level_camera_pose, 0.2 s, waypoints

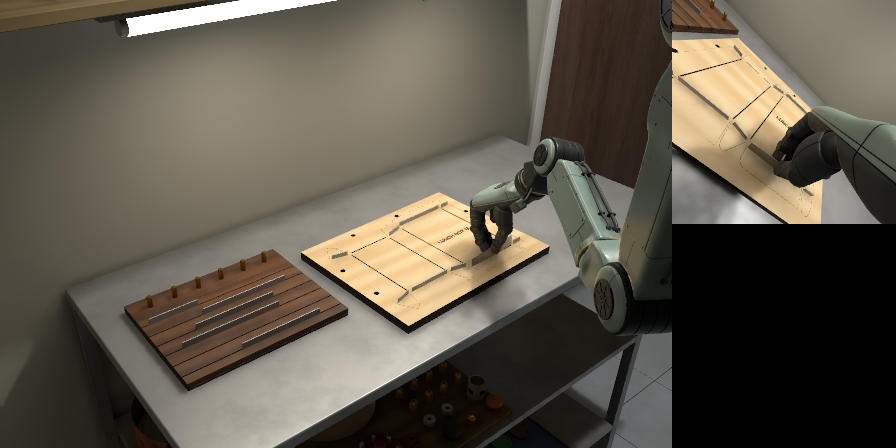R 316 751 1203, 8 100 4, -65 2 76, 0, tips 19 48 149, 31 65 150, 8 64 150, -14 51 67. Camera 798, 0 50 86, 100 1 0
R579688551508600504435502576000t500500500i500500500m500500500r500500500

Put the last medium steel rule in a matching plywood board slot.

R580689551502600501434500575000t501510496i499495498m499496498
